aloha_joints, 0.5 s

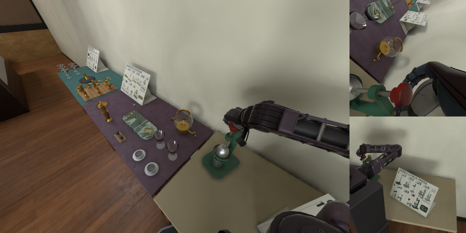R joints 73 91 -72 138 49 -73 26, 403 -346 343, 13 -49 -86, 95 30 -2, 40, tips 12 10 104, 20 63 105, 5 63 105, -8 36 47, -18 35 43. Torso joints 790. Base. Head -14 43. Camera 130 -24 717, 71 -18 -68, -25 -97 0
[1.270, 1.586, -1.249, 2.417, 0.851, -1.270, 0.453, 0.50, 0.012, 0.010, 0.104, 0.020, 0.063, 0.105, 0.005, 0.063, 0.105, -0.008, 0.036, 0.047, -0.018, 0.035, 0.043, 0.790, 0.000, 0.000, 0.000, -0.250, 0.750]

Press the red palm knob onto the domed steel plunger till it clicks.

[1.217, 1.583, -1.292, 2.413, 0.766, -1.226, 0.497, 0.31, 0.013, 0.031, 0.101, 0.019, 0.053, 0.103, 0.005, 0.053, 0.102, -0.008, 0.036, 0.047, -0.018, 0.035, 0.043, 0.790, 0.000, 0.000, 0.000, -0.249, 0.750]
